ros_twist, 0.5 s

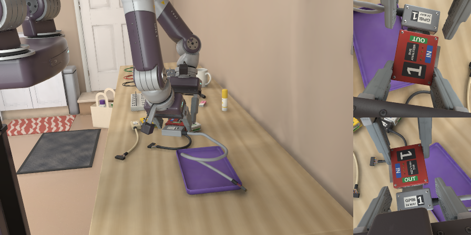R 453 -136 153, 28 58 -76, 91 -42 1, 75. L 486 -64 142, -18 -39 -90, -91 42 0, 59. Camera 366 -1003 491, 10 93 -34, 99 -12 -4

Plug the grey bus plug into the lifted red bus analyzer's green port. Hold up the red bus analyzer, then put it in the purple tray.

right_twist: {linear: {x: -0.012, y: -0.023, z: 0.029}, angular: {x: -0.01, y: 0.00, z: 0.00}}
right_gripper: {position: 0.076}
left_twist: {linear: {x: 0.000, y: -0.001, z: 0.000}, angular: {x: -0.01, y: 0.00, z: -0.01}}
left_gripper: {position: 0.050}
